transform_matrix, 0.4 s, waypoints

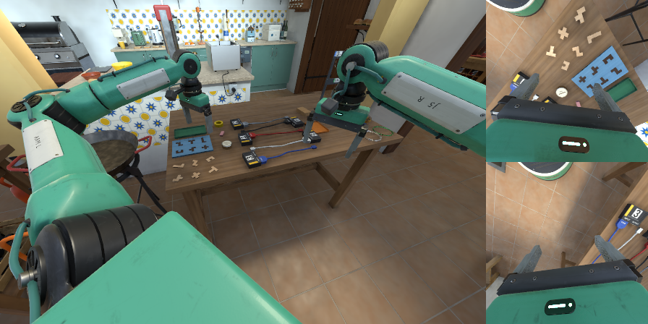R 571 90 235, 0 0 -100, 0 100 0, 110. L 468 532 196, 0 0 -100, 0 100 0, 110. Camera 121 53 517, 59 45 -67, 60 -80 0
right matrix: -1.000 0.000 -0.001 0.571 0.000 1.000 -0.001 0.090 0.001 -0.001 -1.000 0.235; gripper: 0.110
left matrix: -1.000 0.000 -0.001 0.468 0.000 1.000 -0.001 0.532 0.001 -0.001 -1.000 0.196; gripper: 0.110

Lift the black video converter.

right matrix: -1.000 0.017 0.011 0.569 0.018 0.999 0.051 0.099 -0.010 0.051 -0.999 0.229; gripper: 0.090
left matrix: -1.000 0.000 -0.001 0.474 0.000 1.000 -0.001 0.524 0.001 -0.001 -1.000 0.193; gripper: 0.104
